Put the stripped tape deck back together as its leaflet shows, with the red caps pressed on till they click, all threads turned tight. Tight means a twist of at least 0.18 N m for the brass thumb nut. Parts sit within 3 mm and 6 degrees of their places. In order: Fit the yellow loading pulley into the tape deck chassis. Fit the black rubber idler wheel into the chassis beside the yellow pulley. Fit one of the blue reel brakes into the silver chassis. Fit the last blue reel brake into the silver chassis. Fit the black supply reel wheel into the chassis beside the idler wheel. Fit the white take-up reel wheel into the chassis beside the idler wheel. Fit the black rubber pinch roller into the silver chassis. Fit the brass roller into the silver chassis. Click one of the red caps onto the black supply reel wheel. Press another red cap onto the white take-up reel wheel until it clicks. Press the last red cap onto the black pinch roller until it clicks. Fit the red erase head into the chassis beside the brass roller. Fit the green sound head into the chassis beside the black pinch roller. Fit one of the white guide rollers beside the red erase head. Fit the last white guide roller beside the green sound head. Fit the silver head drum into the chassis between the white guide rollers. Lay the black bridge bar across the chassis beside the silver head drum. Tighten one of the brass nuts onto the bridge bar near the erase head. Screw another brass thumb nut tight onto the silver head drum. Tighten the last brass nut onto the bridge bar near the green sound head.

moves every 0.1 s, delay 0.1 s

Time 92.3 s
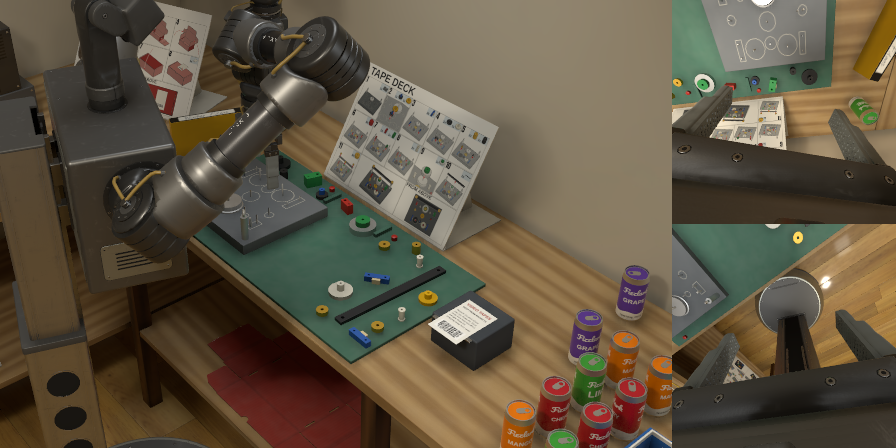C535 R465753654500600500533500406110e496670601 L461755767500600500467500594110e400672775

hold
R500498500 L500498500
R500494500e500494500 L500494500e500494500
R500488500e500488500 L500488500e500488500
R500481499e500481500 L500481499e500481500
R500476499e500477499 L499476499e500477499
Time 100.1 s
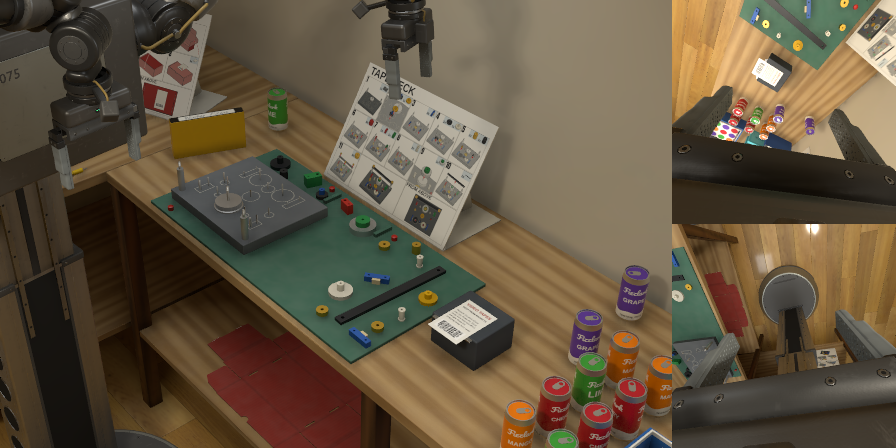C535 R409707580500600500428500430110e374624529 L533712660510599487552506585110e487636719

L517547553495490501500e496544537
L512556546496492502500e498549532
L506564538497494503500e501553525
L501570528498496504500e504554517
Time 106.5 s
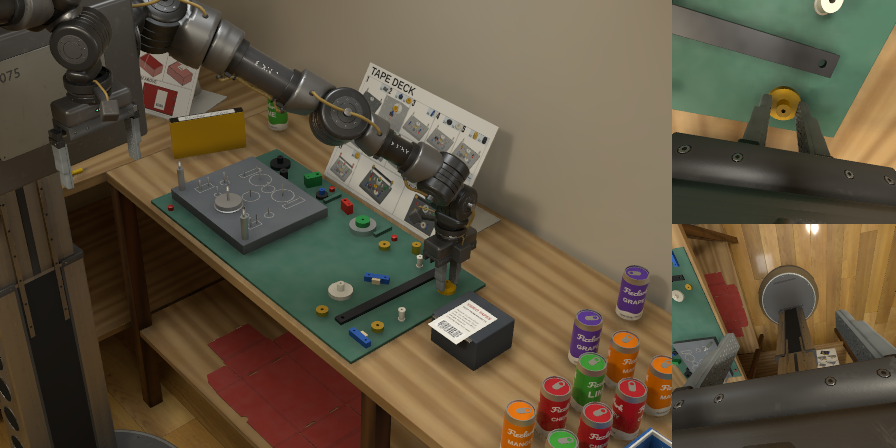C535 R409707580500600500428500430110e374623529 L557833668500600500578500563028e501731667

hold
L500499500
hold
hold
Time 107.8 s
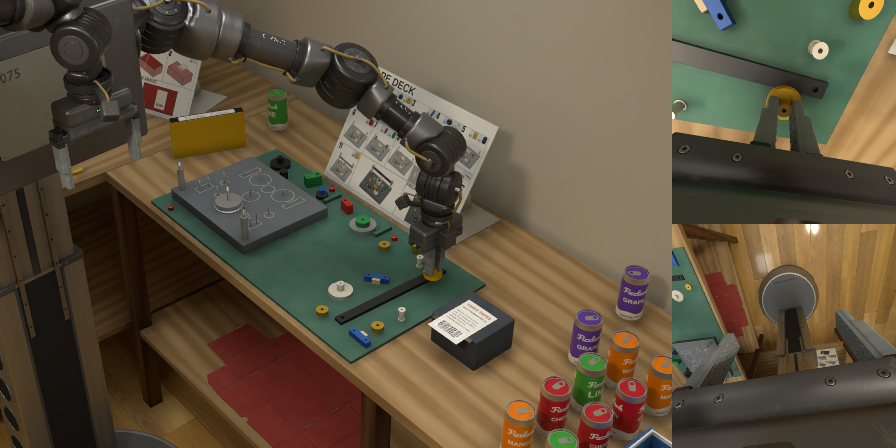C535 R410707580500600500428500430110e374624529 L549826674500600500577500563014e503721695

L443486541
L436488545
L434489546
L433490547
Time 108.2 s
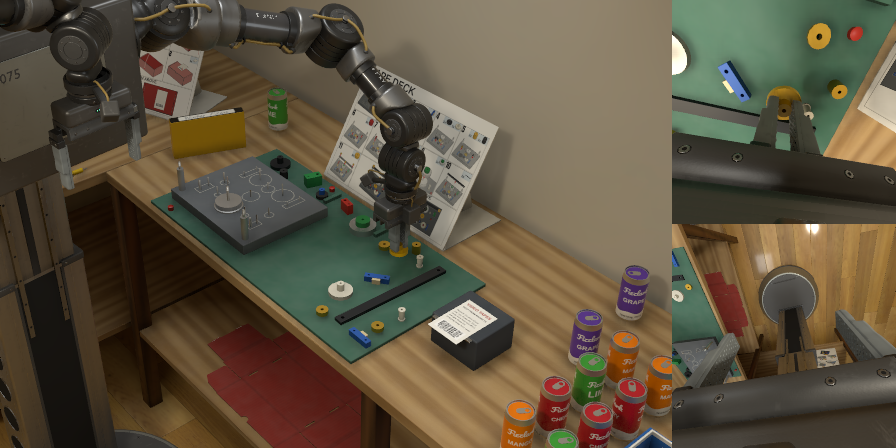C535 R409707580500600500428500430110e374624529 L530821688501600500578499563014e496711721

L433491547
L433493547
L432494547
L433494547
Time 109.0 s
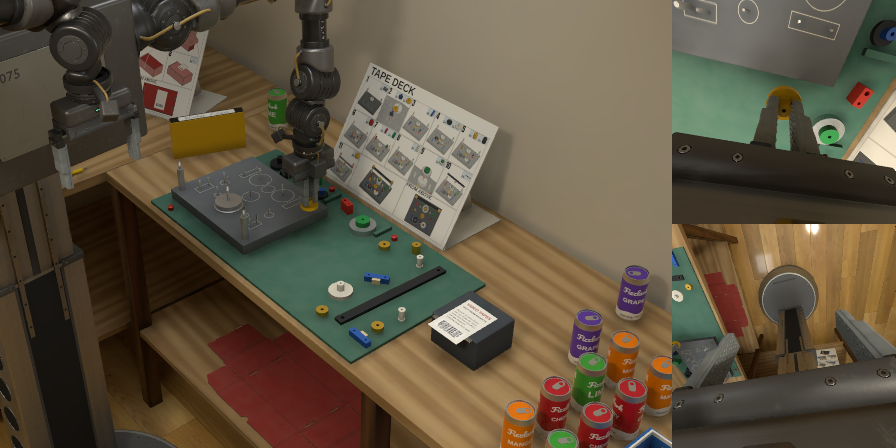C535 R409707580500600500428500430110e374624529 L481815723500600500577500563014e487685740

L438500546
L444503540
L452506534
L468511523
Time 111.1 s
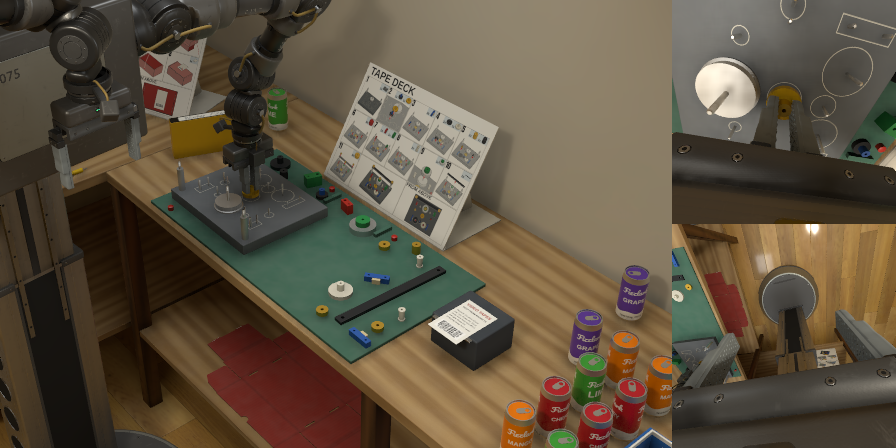C535 R409707580500600500428500430110e374624529 L449823746500600500577500563014e482700743

hold
hold
L500500500
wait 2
L500500500500500500514
hold
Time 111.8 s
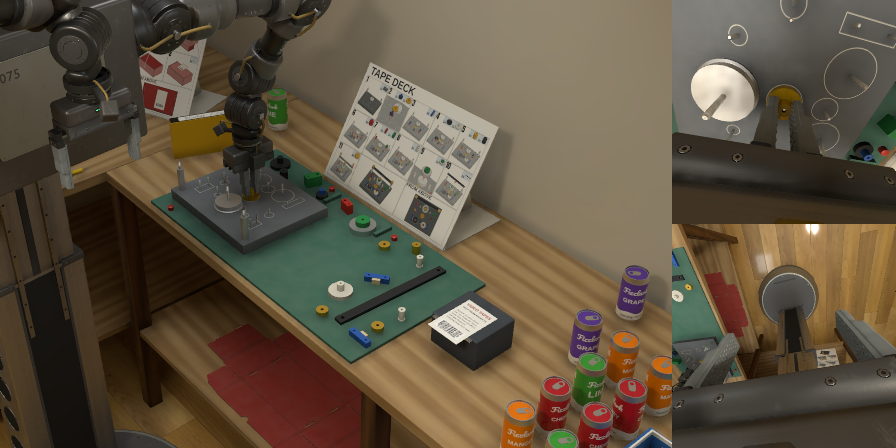C535 R409707580500600500428500430110e374624529 L449825746500600500577500563014e481701743

hold
hold
L500496500
L501487500
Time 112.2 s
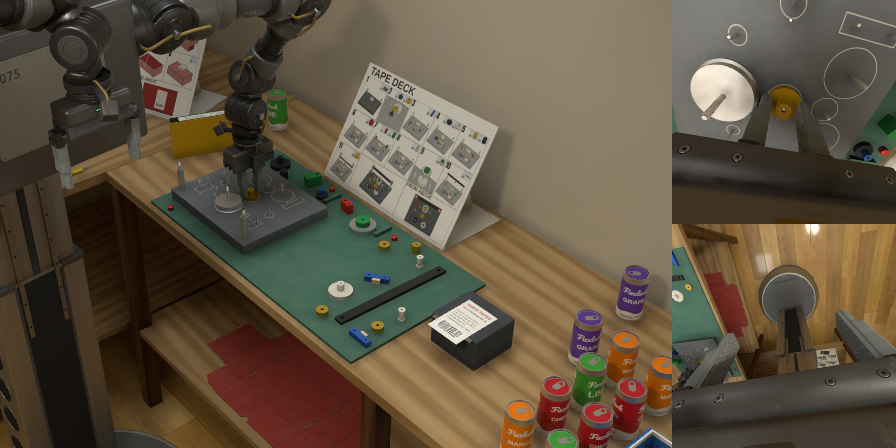C535 R409707580500600500428500430110e374624529 L449825746500600500577500563028e481701743

L509479503
L527477507
L546481512
L558489515
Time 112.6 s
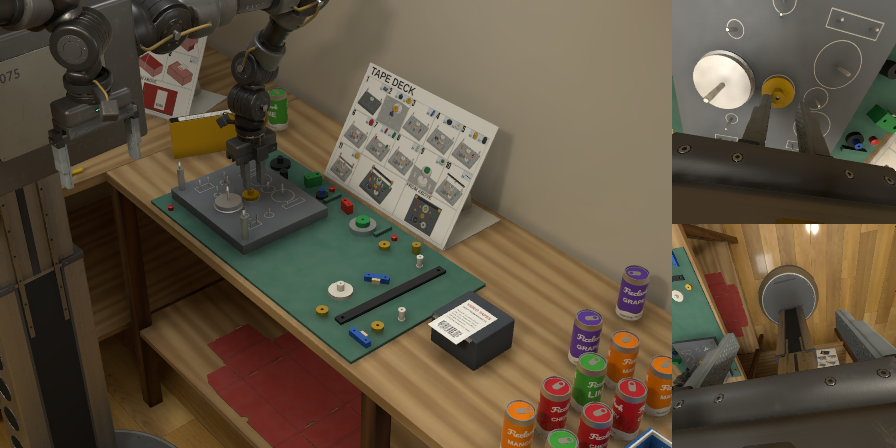C535 R409707580500600500428500430110e374624529 L453819747500600500577500563028e483694743

L564498517
L564506517
L560512516
L548517512
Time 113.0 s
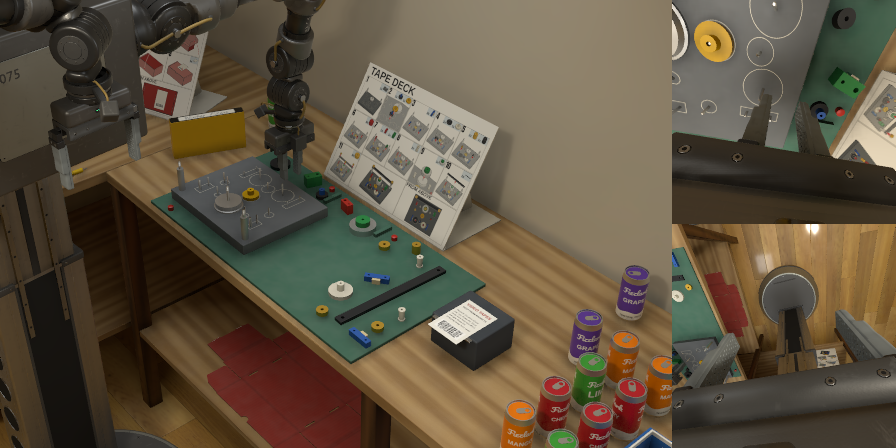C535 R409707580500600500428500430110e374624529 L476817753500600500578500563028e486687741

L534520509
L519521505
L508516502
L502509500
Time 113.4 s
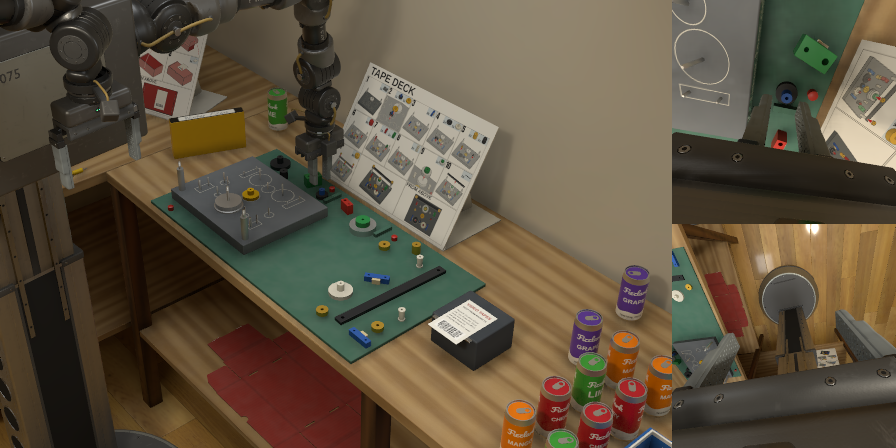C535 R409707580500600500428500430110e374624529 L490823757500600500577500563028e485693741

hold
hold
hold
L499506500
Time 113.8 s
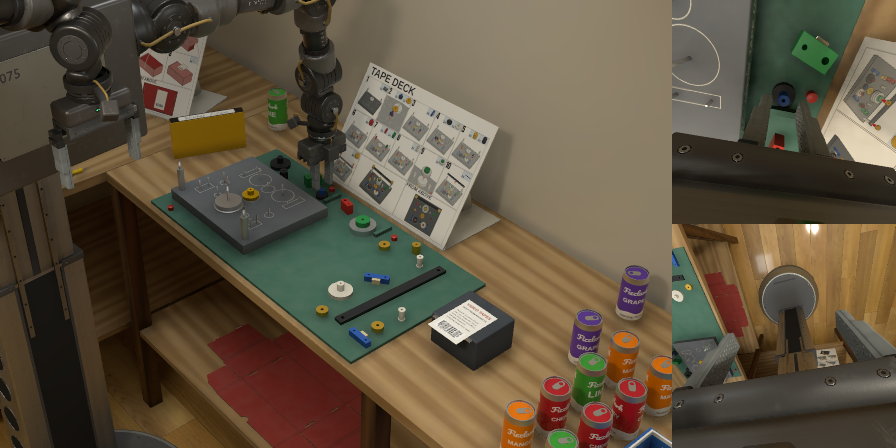C535 R409707580500600500428500430110e374624529 L491827757500600500577500563028e485696741

L499513500
L499516500
L500513500
L500507500
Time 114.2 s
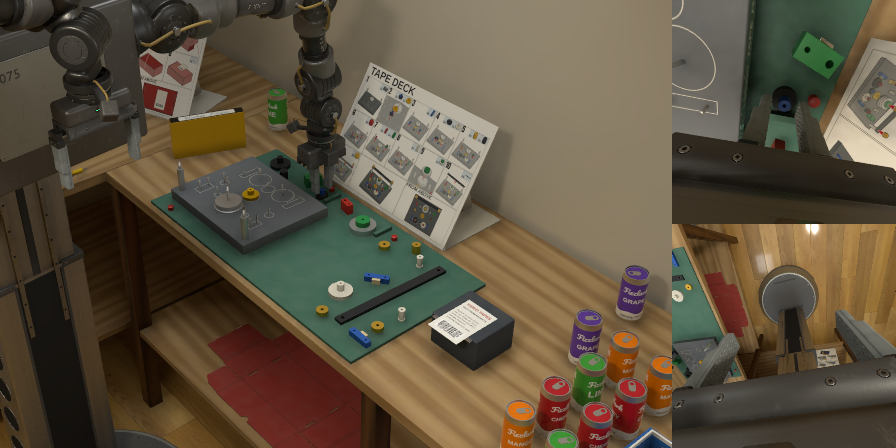C535 R409707580500600500428500430110e374624529 L491830757500600500577500563028e484700741

hold
hold
hold
L500500500500500500472
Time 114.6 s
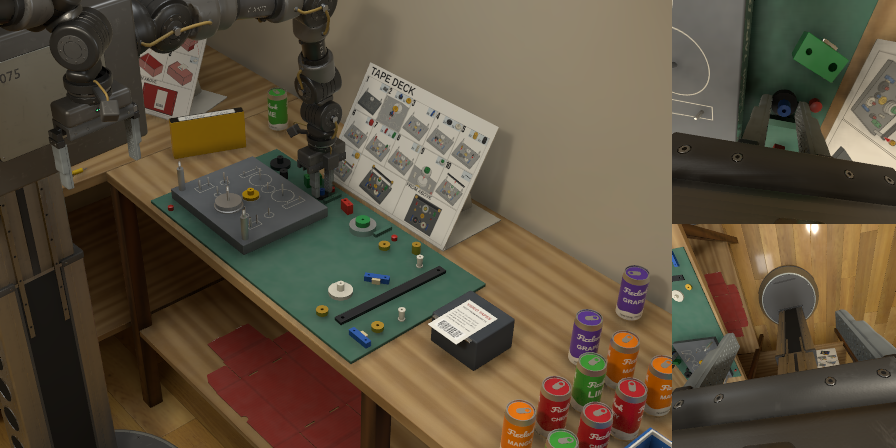C535 R409707580500600500428500430110e374624529 L491832757500600500577500563028e484702741

hold
hold
hold
hold
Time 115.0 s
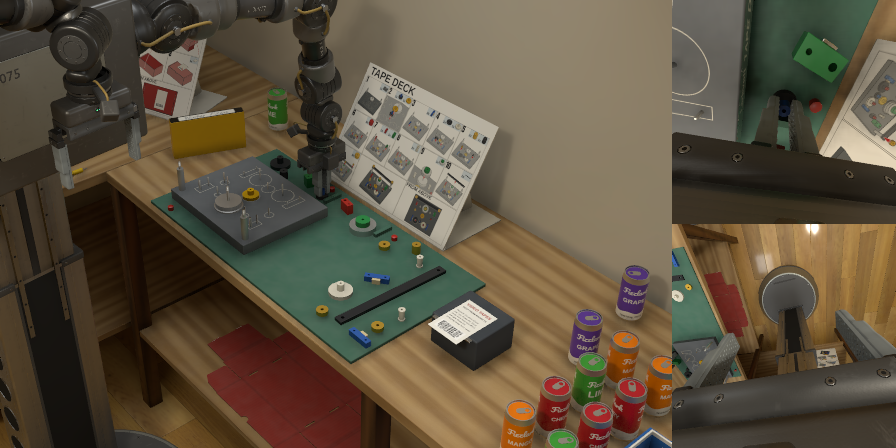C535 R409707580500600500428500430110e374624529 L491832757500600500577500563013e484702741

hold
L499493500
L496482500
L485471499
L467465497
L451466495
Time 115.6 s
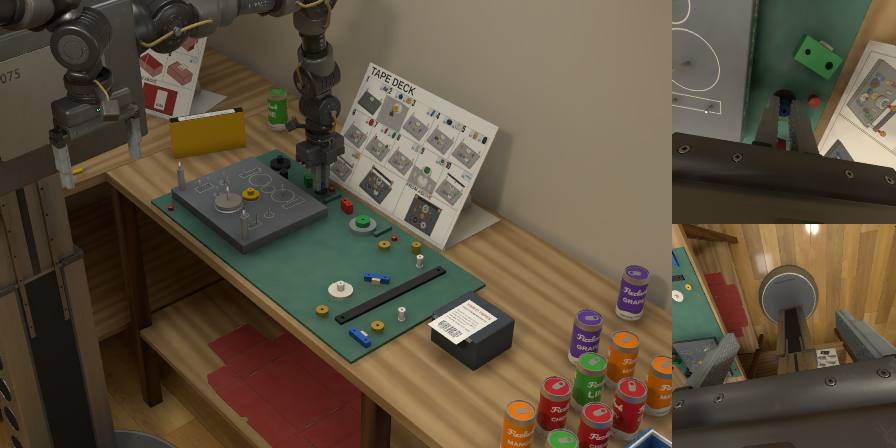C535 R410707580500600500428500430110e374624529 L489827757500600500577500563013e485696741

L442472494
L443483495
L448493496
L462501497
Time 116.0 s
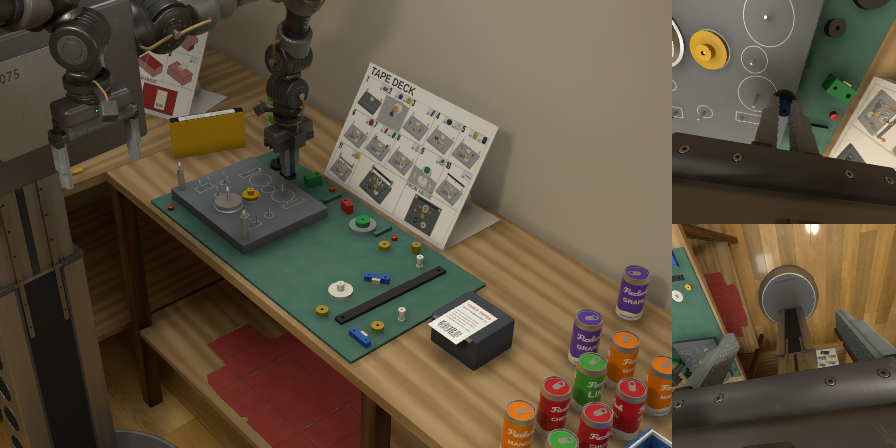C535 R409707580500600500428500430110e374624529 L470816755500600500577499563013e485687742

L477509498
L490510498
hold
hold
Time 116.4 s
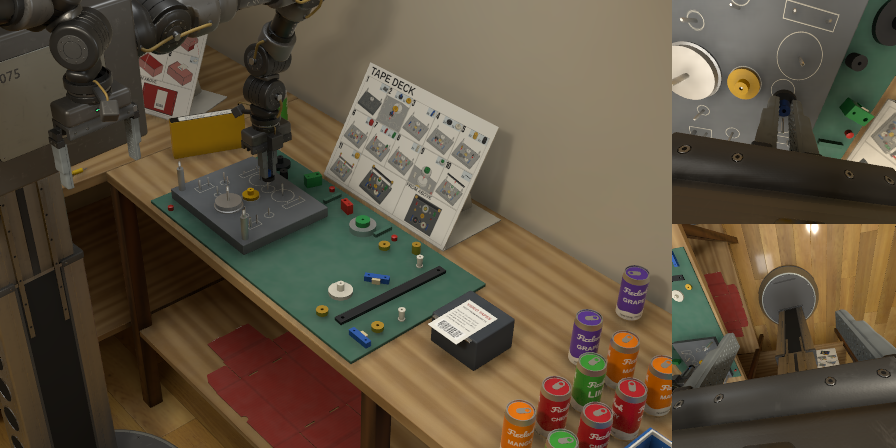C535 R409707580500600500428500430110e374624529 L459818754500600500577500563013e484692743

L500500500
hold
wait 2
L500501501
L500503500
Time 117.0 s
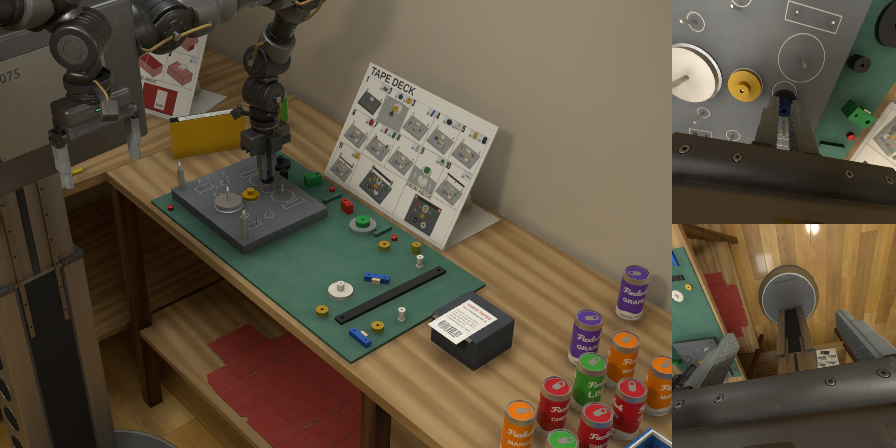C535 R409707580500600500428500430110e374624529 L459819754500600500577500563013e484693743

L500505500
L500506500
L500507500
L500507500
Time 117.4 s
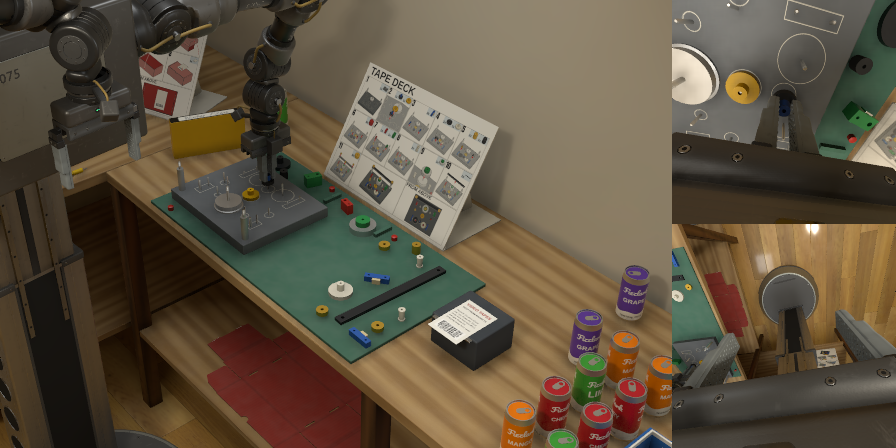C535 R409707580500600500428500430110e374624529 L459820754500600500577500563013e483694743

L500507500
L500506500
L500506500
L500507500
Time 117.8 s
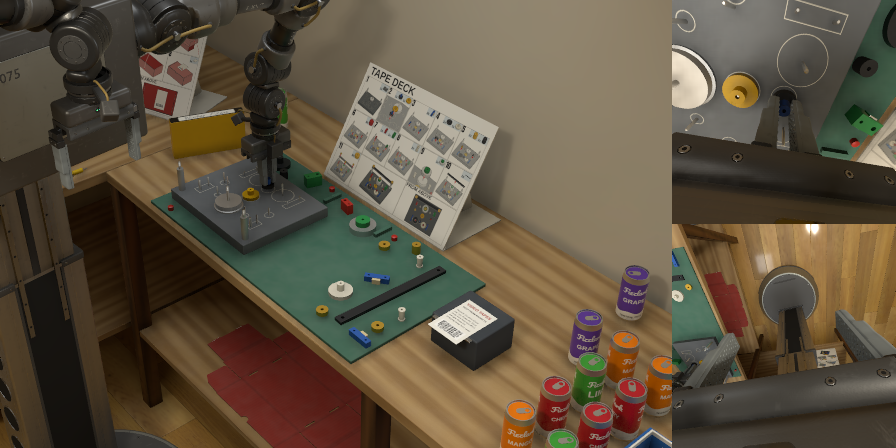C535 R409707580500600500428500430110e374624529 L459823754500600500577500563013e483696743

L500506500
hold
hold
L500500500
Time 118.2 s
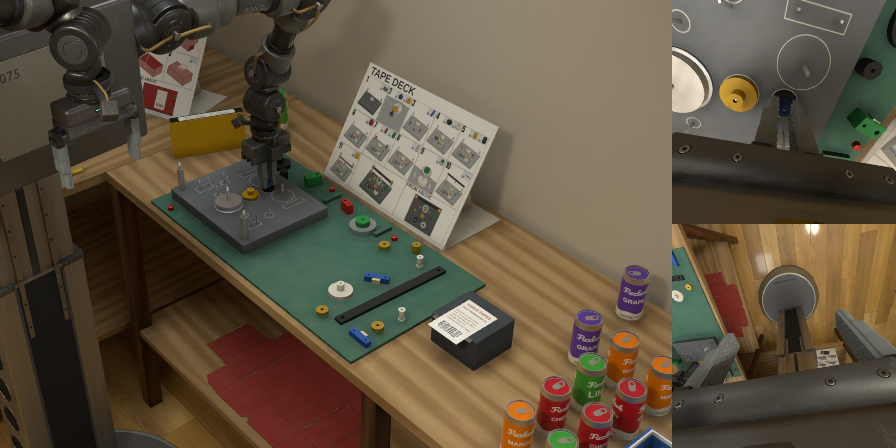C535 R409707580500600500428500430110e374624529 L459825754500600500577500563013e482698743

hold
L500500500500500500520
hold
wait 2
L500498499
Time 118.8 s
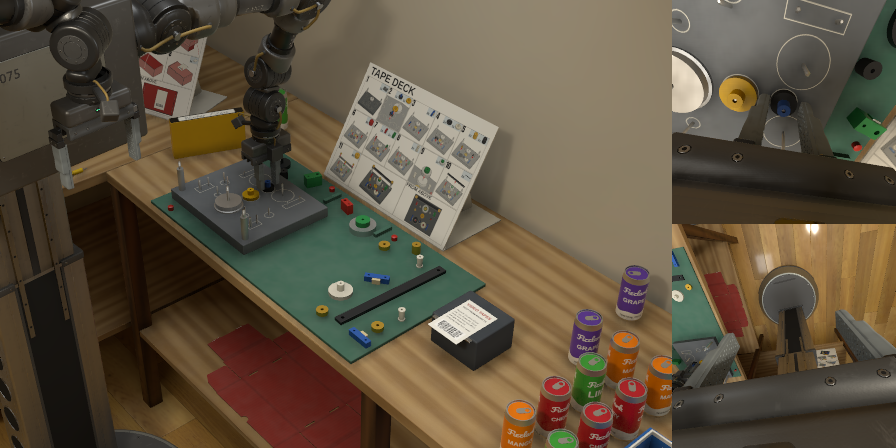C535 R409707580500600500428500430110e374624529 L459825754500600500577500563033e482698743

L501487498
L505476494500499500500
L517472478500495500500
L532477459500490500500
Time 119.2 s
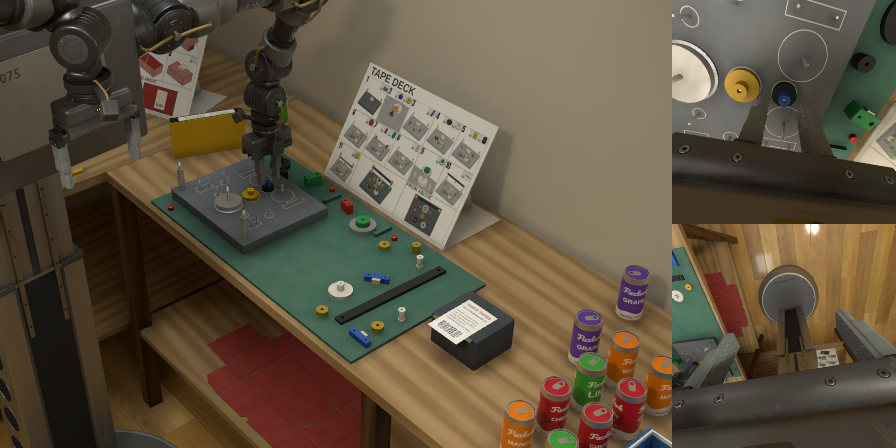C535 R409707580500600500428500430110e374624529 L460819753500600500577500564033e483694743

Re500499500 L543485444500487500500e506470495
L547493439500486500500
L549498436500486500500
L549502437500486500500
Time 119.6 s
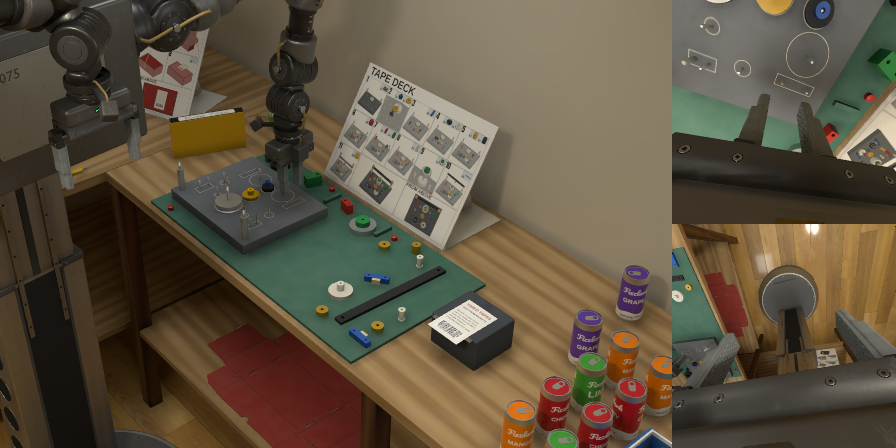C535 R409707579500600500428500430110e374623529 L476814732500600500565500576033e486683741

L550504437500486500500
L549507438500486501500
L550509436500485500500
L548510437500485500500
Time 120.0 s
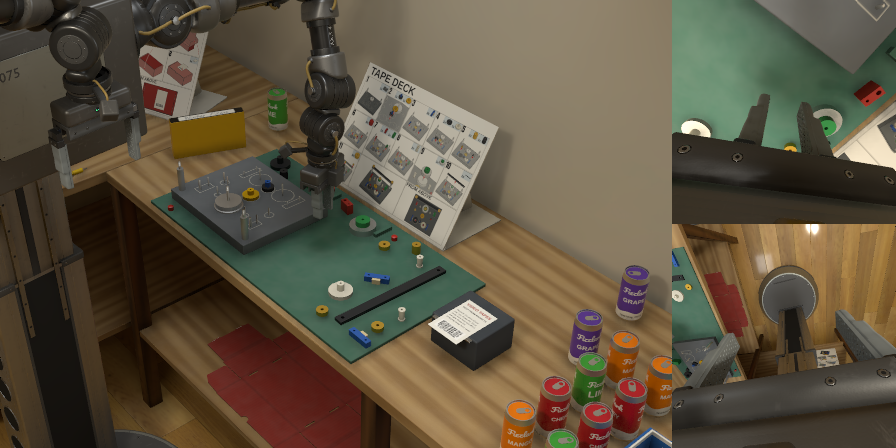C535 R409707580500600500428500430110e374623529 L494816709500600500550500587033e488689738

L547512438500486500500
L546515440500487500500
L542518445501488500500
L536519453501489500500
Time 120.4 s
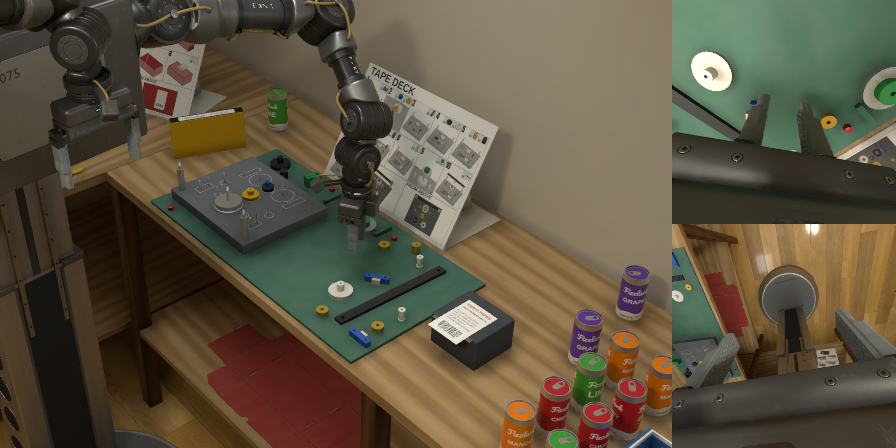C535 R409707580500600500428500430110e374623529 L512821685500600499533501594033e493706729

L524519469501493500500
L513518483500496500500
L504512494
L501505499
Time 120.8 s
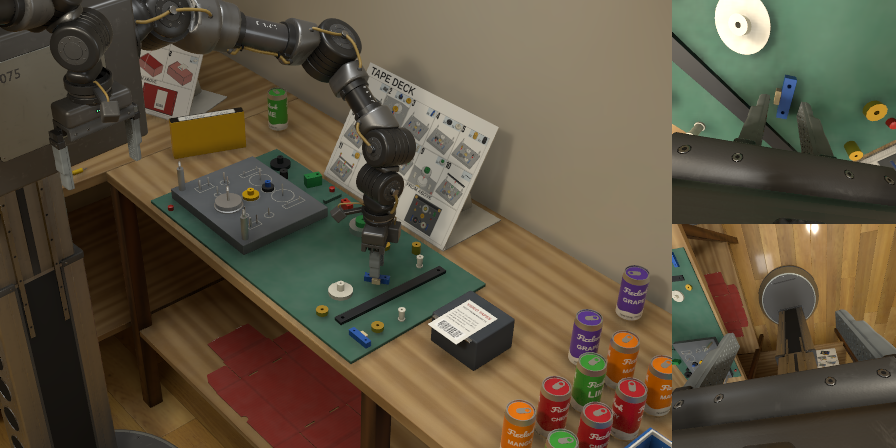C535 R410707579500600500428500430110e374623529 L521828674499600500524500597033e496720716

L500500501500500499500
hold
hold
L499507500e501501497
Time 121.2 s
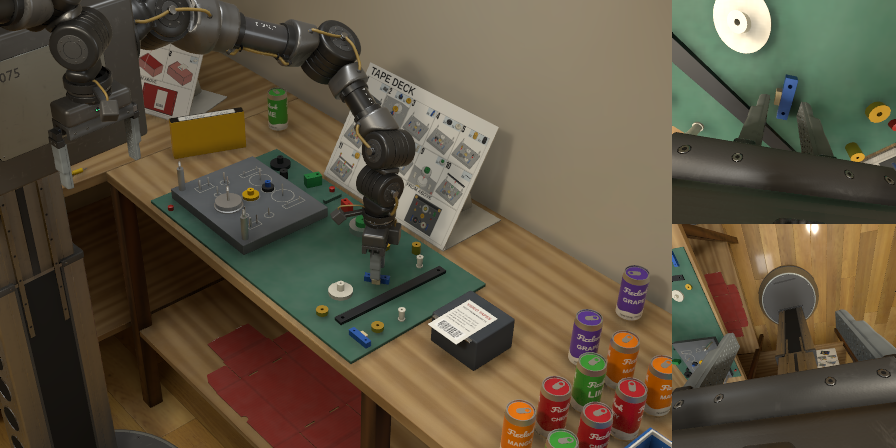C535 R409707580500600500428500430110e374623529 L521828674500600500524500597033e496721715

L499513500500499500500
L499515500
L500512500
L500507500
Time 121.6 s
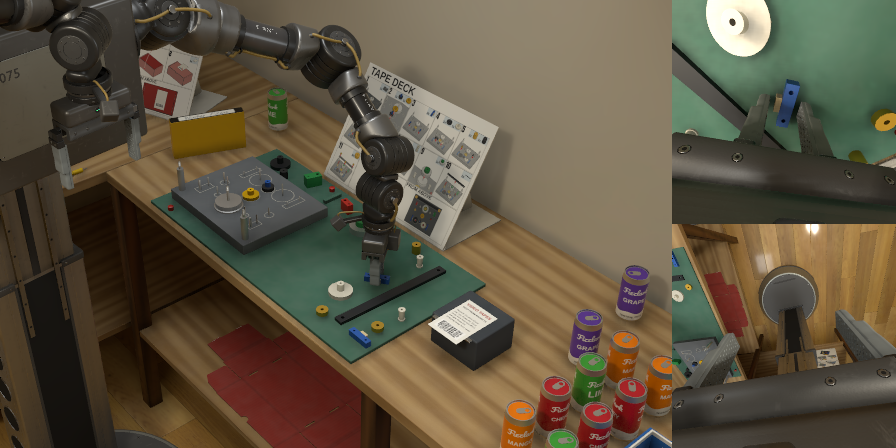C535 R409707580500600500428500430110e374623529 L521833674500600500523500597033e496722713

hold
hold
hold
L499500500500500500467
hold
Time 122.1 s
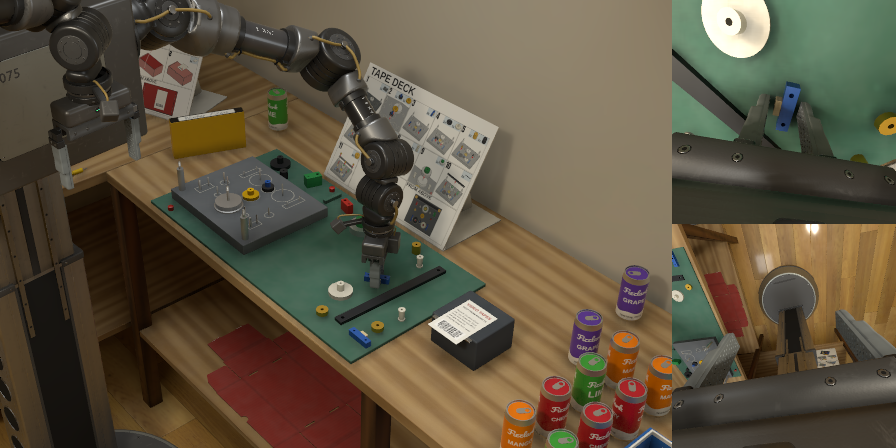C535 R409707580500600500428500430110e374623529 L521834674500600500523500597033e496724713

L500500500
hold
hold
hold
L498494502500502500500
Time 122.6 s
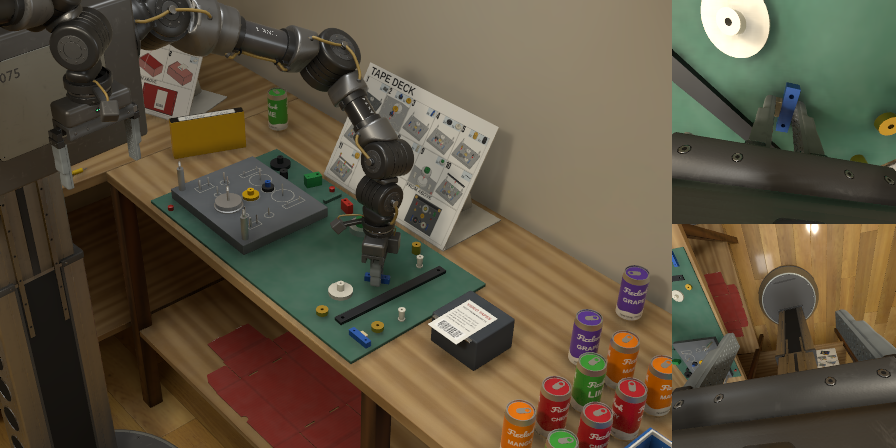C535 R409707580500600500428500430110e374623529 L521834674500600500523500597020e496724713

L495484506500506500500
L487476519500518500500
L474473536500535500500
L463476551500548500500
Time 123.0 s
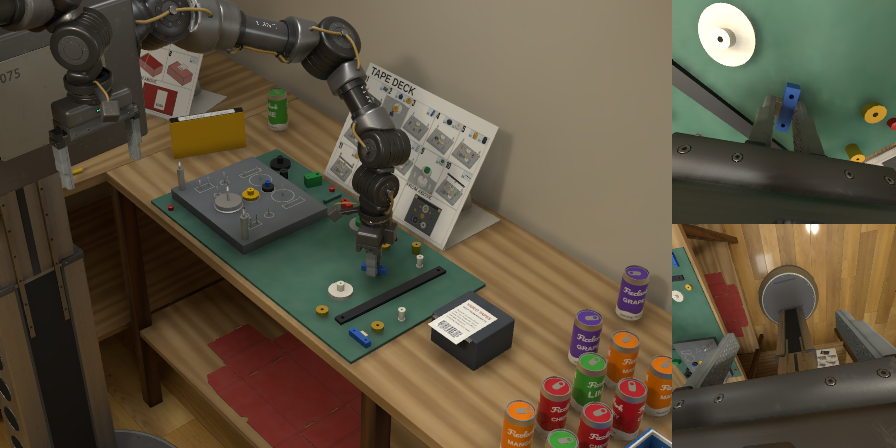C535 R410707579500600500428500430110e374623529 L518828678500600500538500593020e496719717

L458480557500555500500
L457484558500556501500
L457487558500557501500
L457489559500557501500
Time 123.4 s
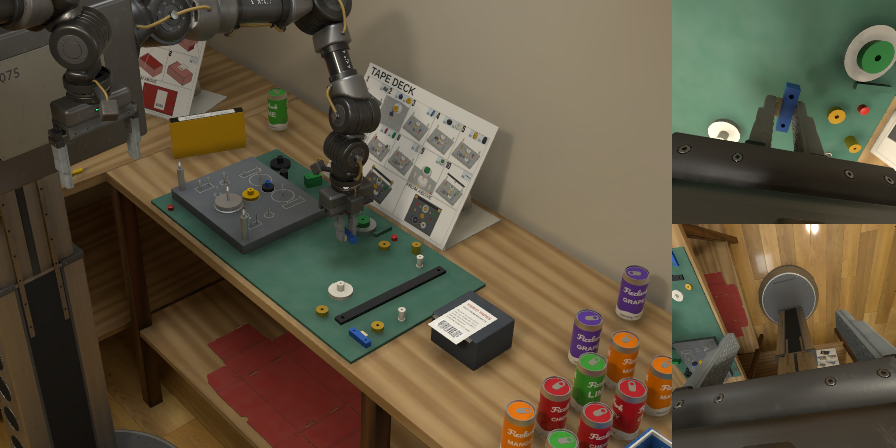C535 R409707580500600500428500430110e374623529 L503821700500600500589500546020e491702732

L457491559500558500500
L458493558499557500500
L458496558499557500500
L461499555500553500500
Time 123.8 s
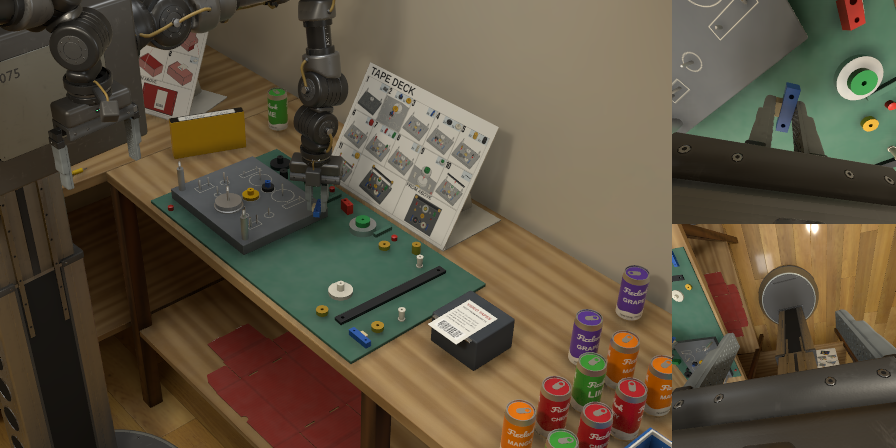C535 R409707580500600500428500430110e374623529 L487818722500600500596500474020e488689739

L466504548500547500500
L475509535500535500500
L484513521500522500500
L492512510500511500500
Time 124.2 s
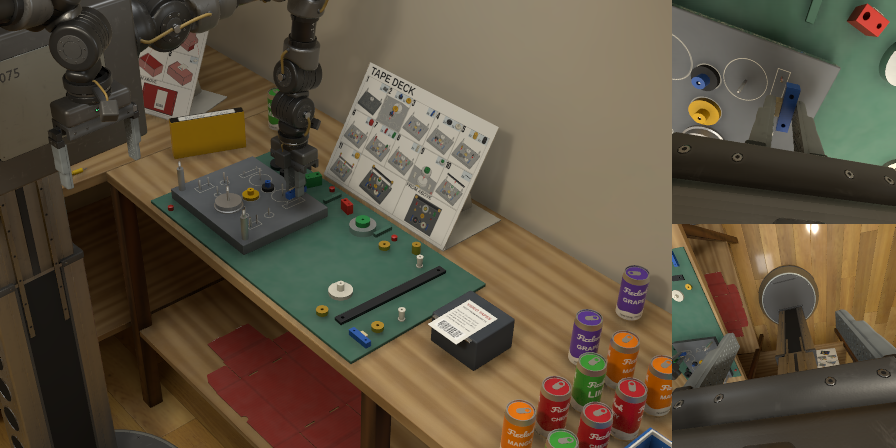C535 R409707580500600500428500430110e374623529 L475820738500600500568500426020e486687741

L497507503
hold
hold
L500500499
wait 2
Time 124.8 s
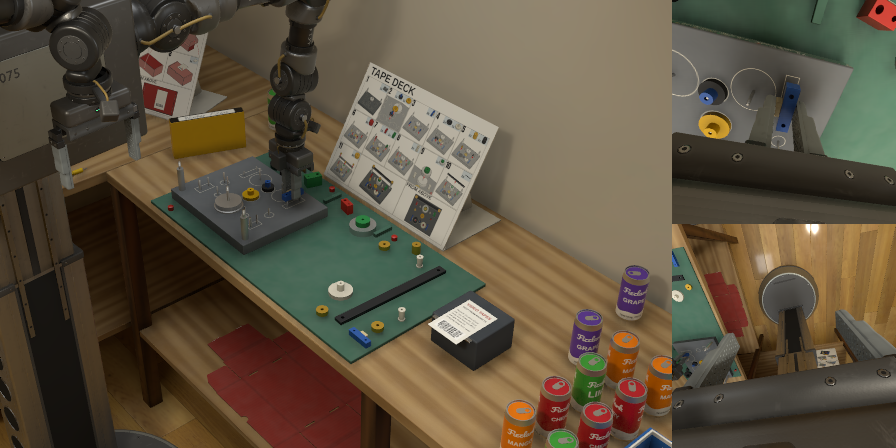C535 R409707580500600500428500430110e374623529 L474822740500600500563500422020e486691741

L501501500
L501502500
L500504500
L499506500
L499507500
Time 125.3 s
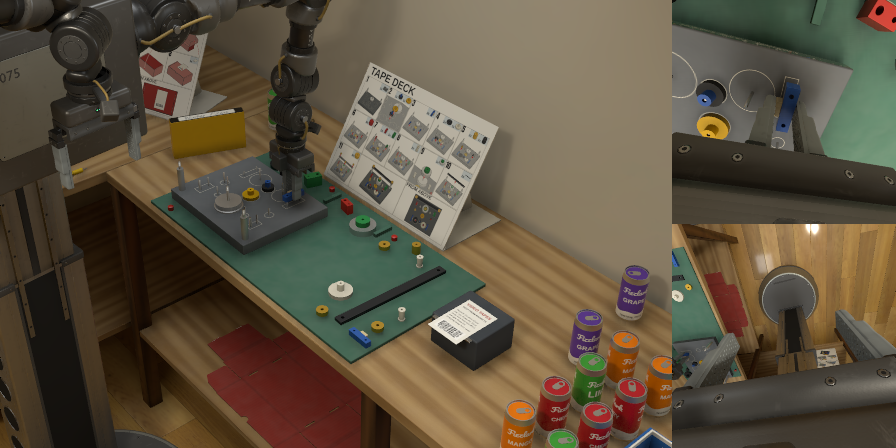C535 R409707580500600500428500430110e374623529 L474823740500600500563500422020e486691741

L500506500
L500506500
L500506500
L500505499
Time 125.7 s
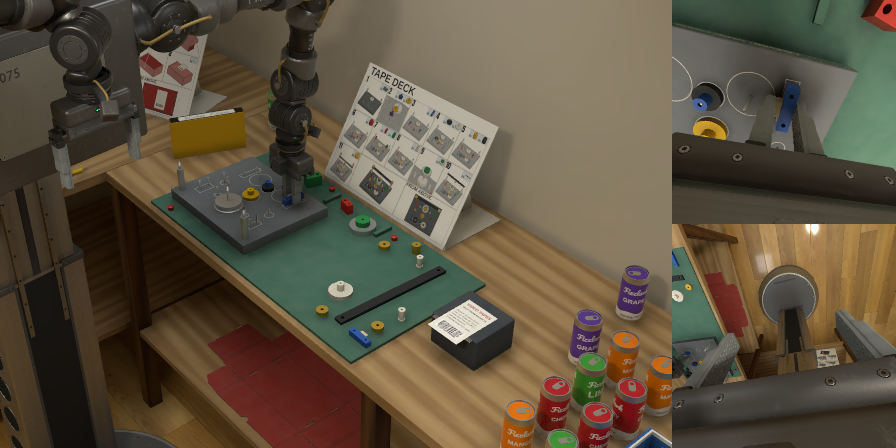C535 R409707580500600500428500430110e374623529 L474826740500600500563500422020e485694741

hold
hold
hold
L500500500500500500513
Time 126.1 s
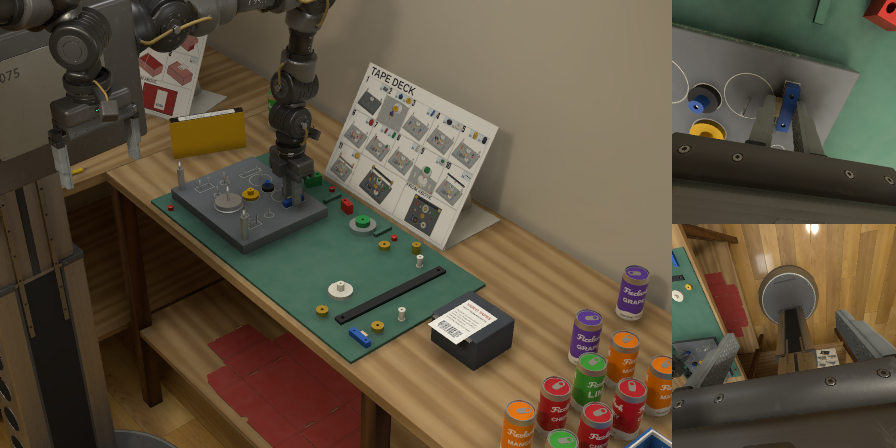C535 R409707580500600500428500430110e374623529 L474827740500600500563500423020e485695741

hold
hold
hold
hold
L500492498
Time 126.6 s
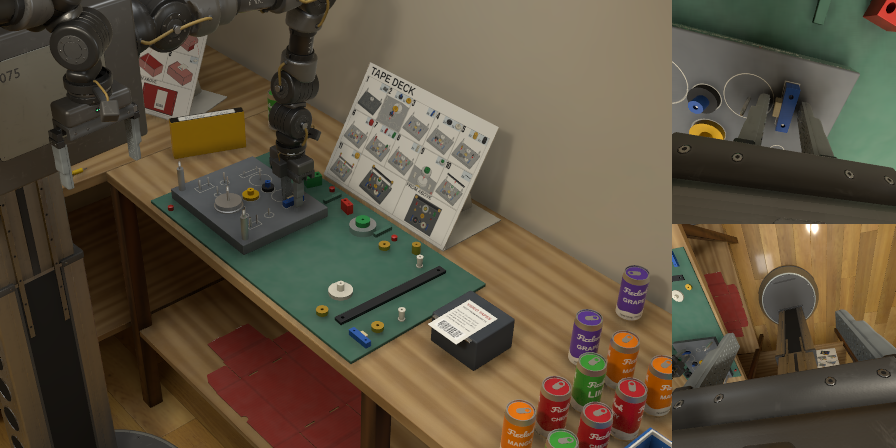C535 R409707580500600500428500430110e374623529 L474827740500600500563500423033e485695741

L501481495500499500500
L507476479500492500500
L514479457500482500500
L522486436500475500500
